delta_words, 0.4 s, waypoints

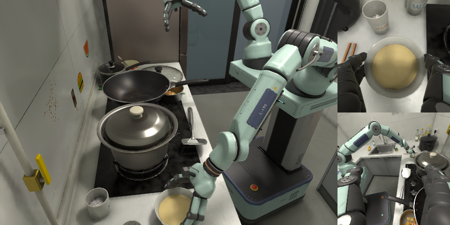R 71 302 1171, 33 40 -86, -94 23 -26, 152, tips 0 -92 177, 15 90 178, -15 90 178. L 17 719 483, -58 79 -18, -30 0 96, 139, tips 0 86 177, 15 -76 178, -15 -75 178. Camera 770, -1 58 82, 100 1 0

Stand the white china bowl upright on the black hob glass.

R right 0 L up 24 close 15t500468506i500529502m500528502
